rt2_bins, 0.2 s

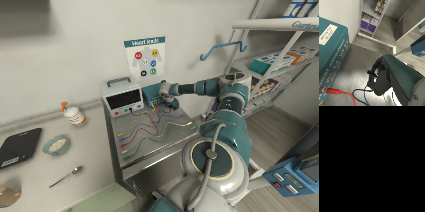R 380 -564 906, 32 8 -94, -61 -75 -27, 0, tips 18 35 106, 19 55 108, 7 45 63, -10 42 56, -22 42 51. Base. Head -53 44. Camera 101 -72 1477, 43 -57 -70, -80 -60 0

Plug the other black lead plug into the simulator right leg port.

0 135 138 122 134 121 152 255 128 128 128 128 128 128 128 128 128 128 128 128 128 128 128 128 128 128 128 128
